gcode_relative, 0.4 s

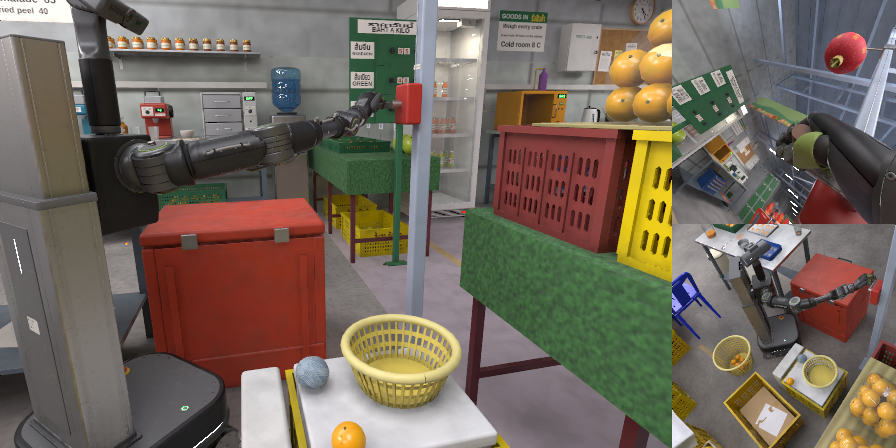R 774 -322 983, 94 -9 -34, 35 9 93, 0, tips 20 54 109, 26 67 113, 7 63 115, -11 43 53, -26 43 54. Camera -470 -947 969, 82 51 -26, 53 -85 -1

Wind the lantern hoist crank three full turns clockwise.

G91 G1 X-27.4 Y-26.8 Z56.0
